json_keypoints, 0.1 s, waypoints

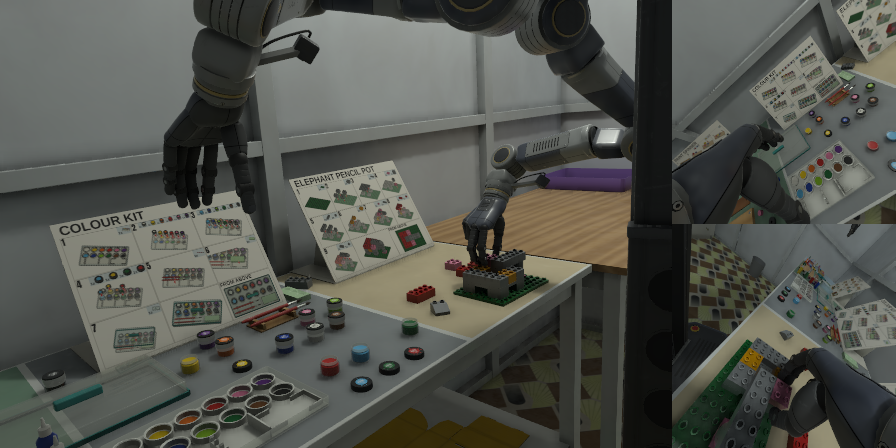R 232 -289 69, 0 1 -100, 33 94 1, 39, tips 14 20 124, 23 74 125, 6 74 125, -10 41 59, -22 41 53. L 362 399 331, 0 0 -100, -96 30 0, 96, tips 15 12 123, 21 -106 124, 4 -106 125, -13 -107 122, -28 -104 102. Base. Camera -95 856 422, 53 -82 -21, -85 -52 -9
{"right": {"points": [231.9, -290.0, 189.3, 222.6, -316.9, 69.1, 241.9, -261.1, 69.6], "thumb": [14.3, 19.8, 124.0], "index": [23.4, 74.1, 125.0], "middle": [6.4, 73.9, 124.7], "ring": [-10.0, 41.4, 58.8], "little": [-21.7, 40.6, 53.2]}, "left": {"points": [362.7, 399.4, 450.7, 307.1, 416.5, 330.8, 417.9, 382.0, 330.7], "thumb": [15.1, 12.0, 123.1], "index": [21.1, -105.7, 124.2], "middle": [4.0, -106.2, 125.3], "ring": [-12.5, -106.9, 121.5], "little": [-28.1, -104.4, 102.2]}, "base": [0.0, 0.0, 0.000]}

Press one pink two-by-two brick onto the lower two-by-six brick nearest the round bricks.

{"right": {"points": [240.4, -297.3, 208.9, 230.0, -327.5, 88.7, 251.5, -265.3, 89.2], "thumb": [15.4, 17.2, 124.0], "index": [23.4, 77.3, 125.0], "middle": [6.4, 75.5, 124.7], "ring": [-10.0, 40.4, 63.6], "little": [-20.8, 39.6, 56.5]}, "left": {"points": [361.9, 400.2, 450.2, 306.9, 416.8, 329.9, 418.0, 383.2, 330.5], "thumb": [15.0, 12.0, 123.1]}, "base": [0.4, 0.2, 0.000]}
